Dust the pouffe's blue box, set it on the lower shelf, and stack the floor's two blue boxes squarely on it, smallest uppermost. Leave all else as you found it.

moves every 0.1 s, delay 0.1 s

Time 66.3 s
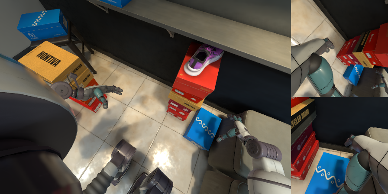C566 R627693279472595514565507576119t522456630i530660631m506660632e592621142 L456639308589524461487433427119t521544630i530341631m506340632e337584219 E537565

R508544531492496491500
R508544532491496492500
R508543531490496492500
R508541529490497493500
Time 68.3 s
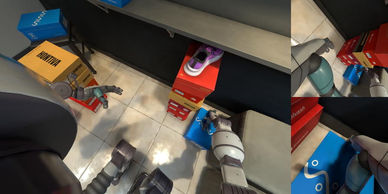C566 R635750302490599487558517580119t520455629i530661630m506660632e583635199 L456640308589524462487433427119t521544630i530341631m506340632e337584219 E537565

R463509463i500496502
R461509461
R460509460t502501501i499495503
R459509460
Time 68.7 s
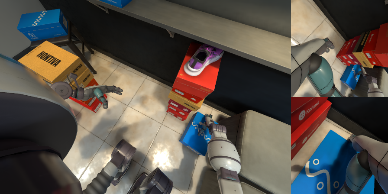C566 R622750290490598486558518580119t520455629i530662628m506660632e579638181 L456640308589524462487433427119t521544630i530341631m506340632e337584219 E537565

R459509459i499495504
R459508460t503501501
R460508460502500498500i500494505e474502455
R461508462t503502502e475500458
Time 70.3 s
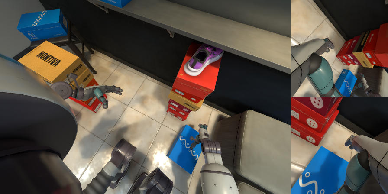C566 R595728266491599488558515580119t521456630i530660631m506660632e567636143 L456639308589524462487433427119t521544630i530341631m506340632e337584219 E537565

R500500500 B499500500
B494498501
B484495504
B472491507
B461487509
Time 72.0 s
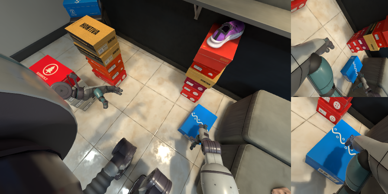C566 R595728266491599488558515580119t521456630i530660631m506660632e567636143 L456639308589524462487433427119t521544630i530341631m506340632e337584219 E537565

hold
hold
hold
hold
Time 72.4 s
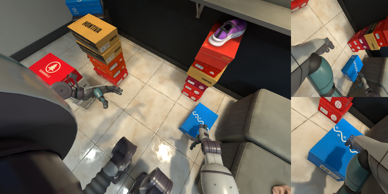C566 R595728266491599488558515580119t521456630i530660631m506660632e566636143 L456639308589524462487433427119t521544630i530341631m506340632e337584219 E537565

hold
hold
R505501504500504500500
R511501510500508501500
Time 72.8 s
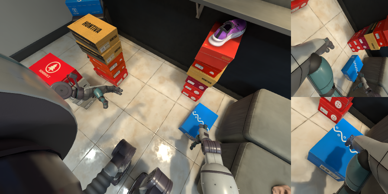C566 R595728266491599488558515580119t521456630i530660631m506660632e567636143 L456639308589524462487433427119t521544630i530341631m506340632e337584219 E537565

R516502516499512501500
R521502519499515501500
R523503521499517502500
R525503522499518501500
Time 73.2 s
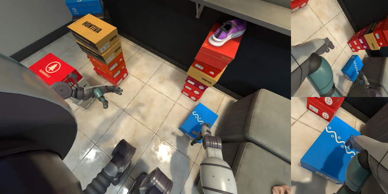C566 R601729271487599489570517569119t521456630i530660631m506660632e563640151 L456639308589524462487433427119t521544630i530341631m506340632e337584219 E537565

R525503523499519501500
R525502523499519501500
R525502522499518501500e497506539
R524503522499518500500e499504540
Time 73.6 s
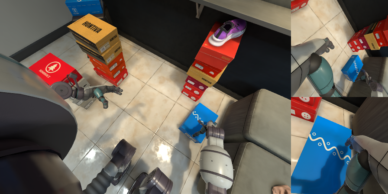C566 R612730281481598492586520547119t521456630i530660631m506660632e559645167 L456639308589524462487433427119t521544630i530341631m506340632e337584219 E537565

R525503522499518500500e500503541
R524503523499519501500e500501543
R525502522499519501500
R524502522499518501500e511494541
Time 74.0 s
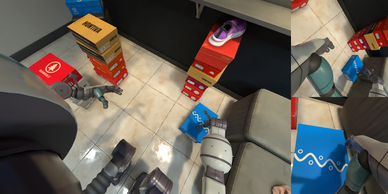C566 R622732290477597497595523522119t521456630i530660631m506660632e560646185 L456639308589524462487433427119t521544630i530341631m506340632e337584219 E537565

R524503521499517500500e520490537
R523502520499517500500e523487535
R518501517499514501500e521488528
R513500512499510500500e515491521
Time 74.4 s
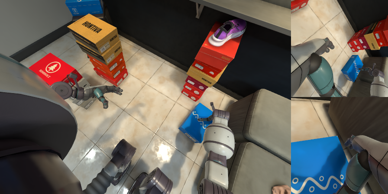C566 R632733299475597502597525496119t521456630i530660631m506660632e566642201 L456640308589524462487433427119t521544630i530341631m506340632e337584219 E537565

R508501505
R503500503500501500500
R500500500500500500500
hold
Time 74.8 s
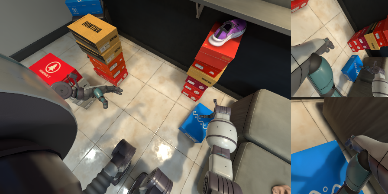C566 R636733303474597503596526487119t521456630i530660631m506660632e570639207 L456639308589524462487433427119t521544630i530341631m506340632e337584219 E537565

R500502500
R501511501
R501522501
R501532501
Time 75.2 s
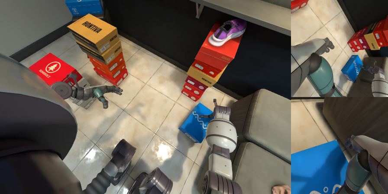C566 R636735303474597503596526487119t521456630i530660631m506660632e570639208 L456639308589524462487433427119t521544630i530341631m506340632e337584219 E537565

R501535504
R496530508500499499500
R490519514500498499500
R479509523501495499500
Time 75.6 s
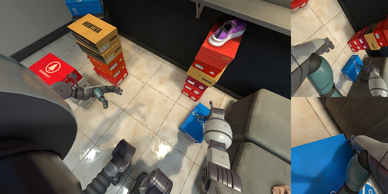C566 R636749305474597503596526488119t521456630i529660631m506660632e570636217 L456639308589525462487433427119t521544630i530341631m506340632e337584219 E537565

R469503532501492500500
R461502536500490500500i501498501
R458501537500488500500
R454501534500486500500i502497502
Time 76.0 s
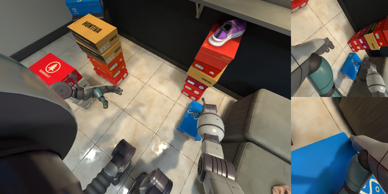C566 R625751316475597501597525497119t521456630i529661630m506660632e566635226 L456639308589524462487433427119t521544630i530341631m506340632e337584219 E537565

R452501530499486500500
R450501526500486501500e484502507
R449501522500486501500e484505501
R448501515500486500500e481508496
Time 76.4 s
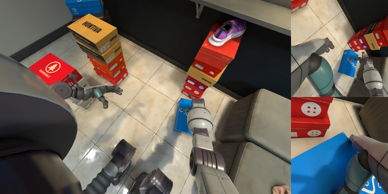C566 R605751329475597496595525516119t521456630i530660630m506660632e558635232 L456640308589524461487433427119t521544630i530341631m506340632e337584219 E537565

R446500513500487501500e479509494
R445501508500487501500e479509490
R446501504500487501500e486509486
R446501498500487501500e492509482
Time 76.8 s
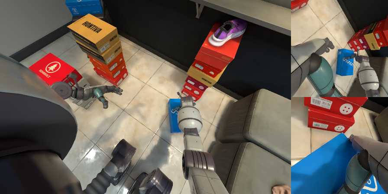C566 R583751335477597491590525535119t521456630i531660630m506660632e550639229 L456639308589524461487433427119t521544630i530341631m506340632e337584219 E537565

R446501493500487501500i500499501e491509480
R446502488500487501500i499499501e486511477
R447501485500487501500e485511475
R449501481500488501500e486511472
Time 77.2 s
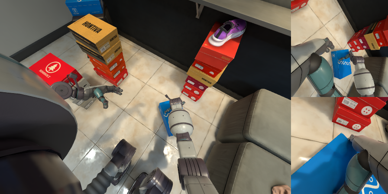C566 R560751333479597486582525551119t521456630i531660630m506660632e545643221 L456640308589524461487433427119t521544630i530341631m506340632e337584219 E537565

R451501477500488501500e488510471
R453502473499487501500e489510469
R455502469499487501500e491509467
R458502467499488501500e493507465
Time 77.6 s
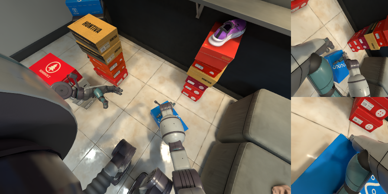C566 R539751324482597483571525566119t521456630i530660630m506660632e540647208 L456640308589524462487433427119t521544630i530341631m506340632e337584219 E537565

R462501466500489501500e496505467
R472500471500492501500
R482497480499494500500
R494486493499497500500
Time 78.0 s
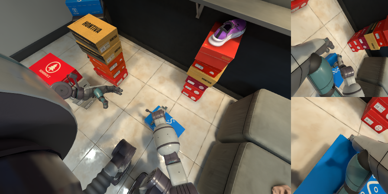C566 R523751311485597480560525576119t521456630i530660631m506660632e537650195 L456640308589524462487433427119t521544630i530341631m506340632e337584219 E537565

R504474504500499501500
R513464507500501504500e515499495
R517461504499502507500i500501499e521498493 L501501500
R521467496499503512500 L503506500
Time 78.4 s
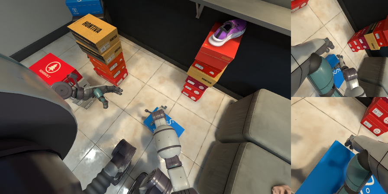C566 R524741310483597480558526577119t521456630i530659631m506660632e540650191 L456640308589524462487433427119t521544630i530341631m506340632e337584219 E537565

R523476488500505516500 L506513499
R524482483500507518500e515497474 L510521499501500500500
R524484480501508518500e509498472 L514526499501500499500
R524486478501510517500 L516531499
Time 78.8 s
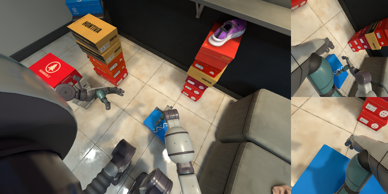C566 R532729306463591482556537574119t521456630i530660630m506660632e548649183 L458645308589524462487433427119t521544630i530341631m506340632e338588220 E537565

R523488476502511516500 L518534498501500500500
R522489476503512515500 L518536498501500500500
R521491474503513515500 L518536499501500500500
R520492473504514514500 L518536499501499500500
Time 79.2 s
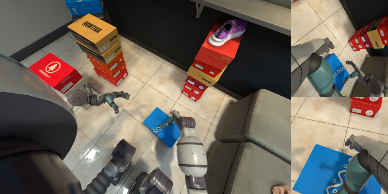C566 R540723297441580492557548567119t521456630i530660630m506660632e551647169 L466659307589523462485434426119t521544630i530341631m506340632e344598222 E537565

R519494473504514513500 L518536498502499500500
R517496472505515512500 L518536498
R517497472506515511500 L518536499501500500500
R515499471506516510500 L518536499501500500500e522524501
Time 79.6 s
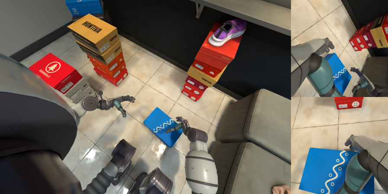C566 R548720286427568511560555558119t521456630i530660630m506660632e550645154 L473674306590523463485436425119t521544630i530341631m506340632e352608223 E537565

R515500472507516510500 L518536499501500500500e523523500
R513501472508516510500 L518536498501500500500
R512501471508516509500 L517535499501500500500
R510503471508516508500 L517536498501499500500
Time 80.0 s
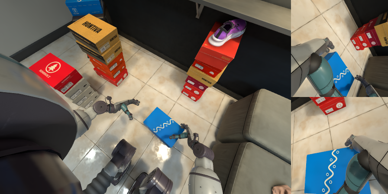C566 R554718275423555534564559550119t521456630i530660630m506660632e544641138 L481690306590522462484437424119t521544630i530341631m506340632e361618224 E537565

R510503472509515507500 L518536499502499500500
R510504472510515507500 L518536499
R509505472510516507500 L518535499501500500500
R508506472510516507500 L517533498501500500500
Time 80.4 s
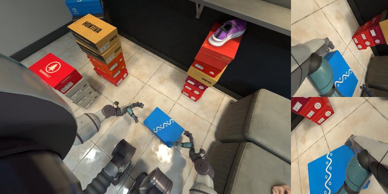C566 R559719264428541556568560543119t521456630i530660630m506660632e537636126 L489705305590522463483438423119t521544630i530341631m506340632e372627225 E537565

R507506474510514506500 L515530499
R506505479509512505500 L511524499
R504503486507509503500e481499496 L508517499
R501502493504505502500 L504509500
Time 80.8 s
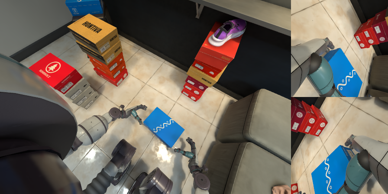C566 R563720255439526575571560537119t521456630i530660630m506660632e528632119 L495718305590521463483439423119t521544630i530341631m506340632e381633226 E537565

L501503500501500500500
hold
hold
R500500500
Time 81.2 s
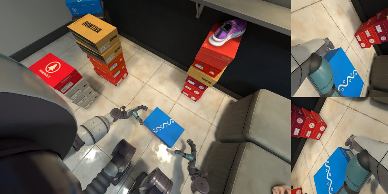C566 R563720253442522578571560536119t521456630i530660630m506660632e525632118 L496720304590522463483440422119t521544630i530341631m506340632e383634226 E537565

hold
R497505499 L500505499
R492513500500501500500 L501514498500501500500
R486524500500502500500 L501526497500502500500
R482534500499503500500 L502537496500503501500
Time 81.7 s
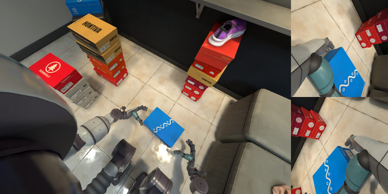C566 R562723253442522578571560536119t521456630i530660630m506660632e523633120 L496722304590522463483440422119t521544630i530341631m506340632e385635227 E537565

R478539500499504500500 L502540495499504501500
R478537502500504500500e480510523 L504536494500503501500
R478528506500503500500e495506514 L507527491500502501500
R478516512e505503506 L515515485e506503505
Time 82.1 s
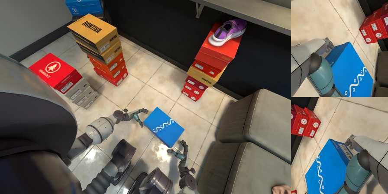C566 R554738253446522581573560533119t521456630i530660630m506660632e513638129 L497738302588522459479439423119t521544630i530341631m506340632e395640230 E537565

R478507516e502502504 L519505483e498500504
R479502517e496502505 L518501483
R481501516499500500500e494502506 L518500483e502500496
R479500517e494503507 L519500482500501500500e499500502
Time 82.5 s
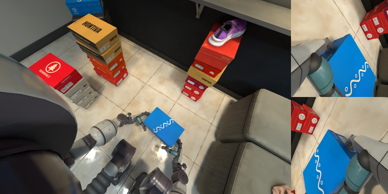C566 R546742259448522582574560531119t521456630i530661629m506663630e513639132 L504742296588523458479439423119t521544630i530340630m506338630e396641231 E537565

R481495517m499495504 L518495483i499503502e495499507
R484486514i499493506m499492506 L515487487i499506505m500508506e492498508
R490474513i500490508m499488508e519496488 L513475492i500510508m501511508e487495510
R495462514i501487510m501484510e534493481 L514463495i500513510m502514509e480492513
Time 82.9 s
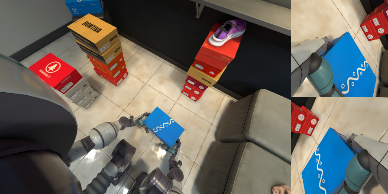C566 R542740261452527584577559525119t521456630i529668623m505671625e511638130 L507740293589527463485441421119t521544630i529332623m504329624e392639230 E537565

R497456516i502485512m502482511e538492481 L516456497i501515511m502516510e478491516
R498455518i502483512m502480511e520494489 L517456498i501517512m502518511e481492517
R498454520503492504500i502483512m502480511e487499498 L518457498496506495500i501518513m502519512e486494514
R496448524i502483512m502480511e481501502 L520453500496505495500i501519513m502521512e491496510
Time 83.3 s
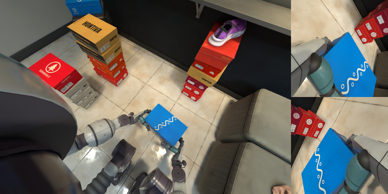C566 R545725264453525584576560525119t521456630i529666626m505667627e521633121 L509724296589527464485441420119t521544630i529333625m505331626e380634235 E537565

R498442528i502483512m502480511e498501502 L521448501i501518512m502521512e495498504
R499440529505491502500i503482511m502479510e508502502 L523444500i501518511m502521511
R499440528e516503501 L525444500497506495500i500518511m502521511
R499441528506491504500i503483510m502479509e529503497 L526444499i500518510m502521510
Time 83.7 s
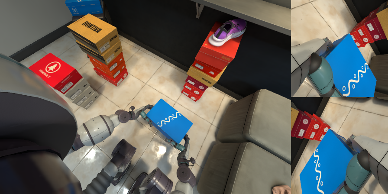C566 R550705268452529583577559524119t521456630i529662629m505664630e502632123 L512704301590527466488441420119t521544630i530338629m505336629e378632230 E537565

R498442528i502483510m502480509e542504494 L526444499m502521510
R498442527506490505500m502480509e543506496 L527443500496508494500
R497442527 L527443500m502521510
R497442527507490505500i502483510m502479510 L527443500496507493500i500517510
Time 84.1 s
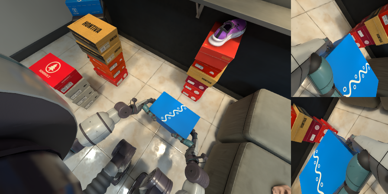C566 R555682274452529583577559524119t521456630i530661630m506662630e502633124 L517682306590529468490441420119t521544630i530340630m506338630e382633225 E537565

R497443527 L526443499
R498443526506490505500 L526443499
R498443526506489505500m501478510 L526444500m502522510
R497443526 L526444500496508493500
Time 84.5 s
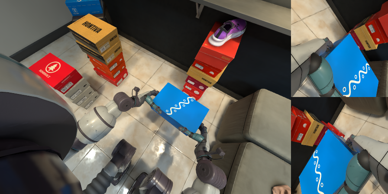C566 R560659279452529583577559524119t521456630i531660630m506662630e505636129 L521659311591529470492442419119t521544630i530340630m506338630e387636226 E537565

R497443526i501482510 L526444500
R497443525506489505500m501477511 L526444499
R497444525i501482511 L526445500495509493500m502523510
R497448524 L525448499i499517510
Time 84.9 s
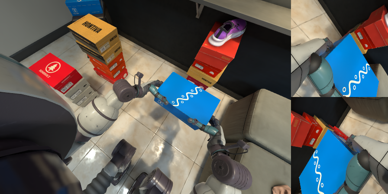C566 R565636285451529582577558525119t521456630i530660630m506662630e515642138 L526636316591529471493442419119t521544630i530340630m506338630e394641236 E537565

R496452523506488506500m501476511 L524453498
R493462520m501476510 L522463496496510493500
R490472517 L520472493m502524511
R487484514i500482510 L517484490
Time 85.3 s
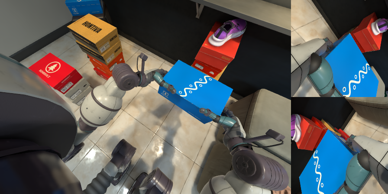C566 R569617290450529582577559526119t521456630i530660630m506662631e530646150 L530617320592529472494442419119t521544630i530340630m506338630e402645250 E537565

Rm501475511 Li499518510
L514499487495510493500m502525511
hold
Rm501474511 E499499
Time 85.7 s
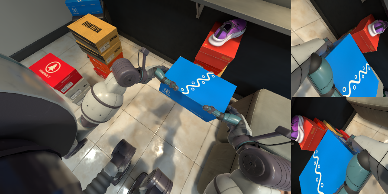C566 R570614291450529582577558526119t521456630i530660630m506662631e533647152 L531613321592529473494442419119t521544630i530340630m506338630e404645253 E537565

Lm502526511 E484490
Ri501482511 E456473
E422452
E396436
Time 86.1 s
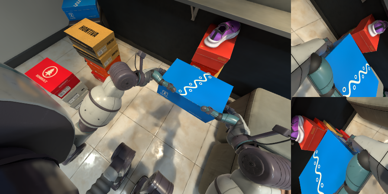C564 R567614294445529579575558531119t521456630i530660630m505662631e538647154 L526614322593529478499442419119t521544630i530340630m506338630e403646247 E534563

Rm501473511 Lm502527511 E386430
Li499518511 E396436
E424453
R481499502m502473510 Lm503527511
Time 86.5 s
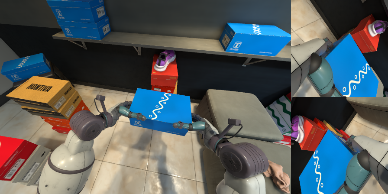C548 R533620315417529548555558560119t521456630i530660631m505661631e567653176 L484619324594529520534442426119t521544630i530340630m505338630e406651203 E509547

Lm503528511
hold
Ri502482510m502473510
hold
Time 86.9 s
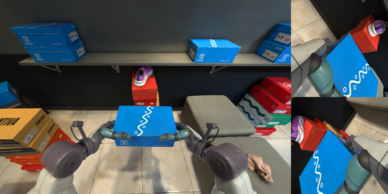C543 R520621319411529535546558567119t521456630i530660631m505661631e574654187 L471621320590529534545442432119t521544630i530340631m505339631e410653190 E500542

Li499518510m503528511
Ri501482509
B501499500
Ri501483509 B501496500
L520500499i500518509 B502490500
Rm502474511 B503485500
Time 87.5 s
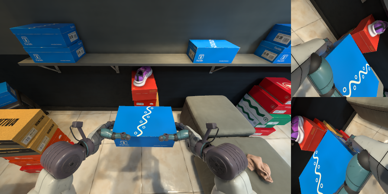C543 R521621319411529535546558567119t521456630i530658631m506660631e574654187 L471621320589529534545442432119t521544630i530340631m505339631e411653189 E500542

Ri501484509 Lm503528511 B503480500
Ri501485509 Li499517509m503528511 B504475500
B505471500
Li499516509 B506468500
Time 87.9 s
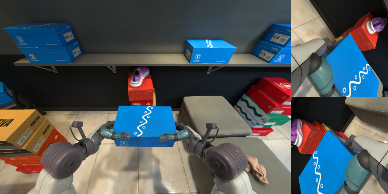C543 R521621320411529535546558567119t521456630i530659631m506660631e574654187 L471621320589529534545442432119t521544630i530341631m506340631e411653190 E500542

B506466500
R480499499i501485509 B506464500
B506463500
Li498515509 B506463500
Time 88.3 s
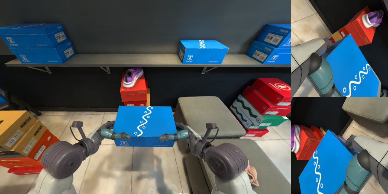C543 R520621319411529535546558567119t521456630i530659631m506661631e574654187 L471621320589529534545442432119t521544630i530341631m506340631e411653190 E500542

Ri501485509 B506463500
B506464500
B506466501
B506468501
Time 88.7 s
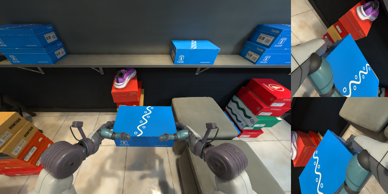C543 R520621319411529535546558567119t521456630i530659631m506661631e574655187 L471621320589529534545442432119t521544630i530341631m506339631e410653190 E500542

Lm502528512 B505471500
Ri501486509 Li498515509 B504475500
Rm502472511 B503480500
B503484500
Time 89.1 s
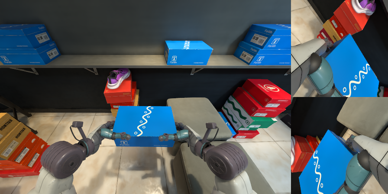C543 R520621319411529535546558567119t521456630i530660631m506661631e574654187 L470621320589530534545442432119t521544630i530341631m506339631e410653190 E500542

B502489500
Li499515508
Lm503529511
hold
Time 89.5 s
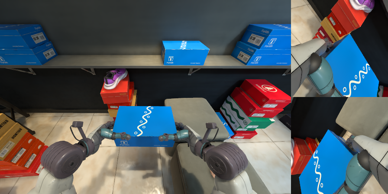C543 R520621319411529535546558567119t521456630i530660631m506661631e574654187 L470621320589530534545442432119t521544630i530340631m505339631e410653190 E500542

hold
hold
R484496505501490508500m502471511 L523496506i499514508m503529511
R488493513 L527493514501511491500
